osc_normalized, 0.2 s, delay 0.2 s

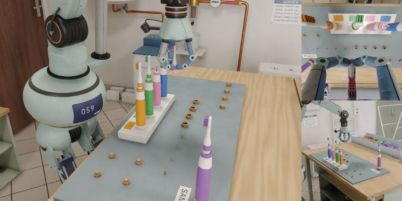R 444 39 214, 1 0 -100, 16 99 0, 8, tips 0 -12 132, 11 6 132, -10 6 132. Base. Camera 895 -604 486, -58 69 -43, 76 64 0

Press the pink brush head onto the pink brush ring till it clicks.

[-0.236, 0.087, 0.041, 0.000, 0.000, 0.000, 1.00, 0.000, 0.000, 0.000, 0.000, 0.000, 0.000, 0.000, 0.000, 0.000, 0.000, 0.000, 0.000]
